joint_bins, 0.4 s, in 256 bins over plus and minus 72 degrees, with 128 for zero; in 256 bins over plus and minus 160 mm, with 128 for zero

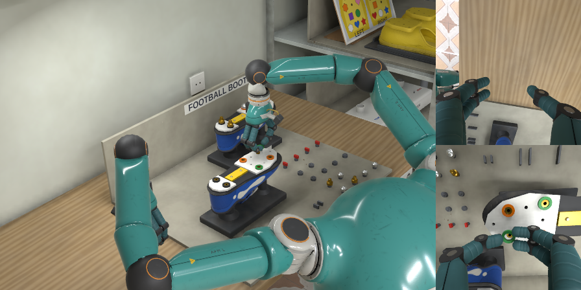R joints 151 40 -97 73 -57 91 136, 535 4 173, 0 -1 -100, -28 96 0, 13, tips 0 -17 130, 12 13 131, -12 14 131. L joints 141 122 -83 114 -68 112 49, 349 458 177, 0 -1 -100, 91 41 0, 62, tips 0 40 145, 12 -39 146, -12 -39 147. Torso joints 333. Base. Camera -741 850 1076, 76 -42 -50, -51 -86 -5

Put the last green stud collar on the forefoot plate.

127 127 128 129 127 126 129 0 128 128 128 128 128 128 128 128 128 128 128 128 128 128 128 128 127 128 128 128 128 128 128 128 128 128 128 128 128 128
